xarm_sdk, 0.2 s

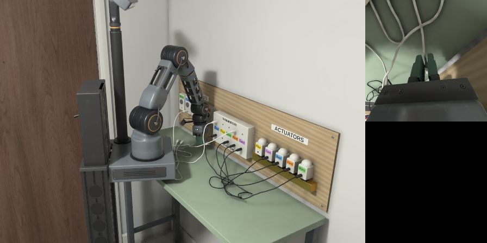R 339 237 61, 3 -1 -100, 42 91 0, 11. Base. Camera 69 -1516 837, 9 93 -35, 99 -10 0
arm.set_servo_cartesian([339.5, 237.0, 61.1, 179.9, 2.1, 155.3])
arm.set_gripper_position(100)
base.move(0.0, 0.0, 0.0)

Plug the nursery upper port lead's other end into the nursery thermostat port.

arm.set_servo_cartesian([308.9, 243.6, 110.0, 179.9, 2.1, 165.8])
arm.set_gripper_position(0)
base.move(-0.1, 0.0, 0.0)
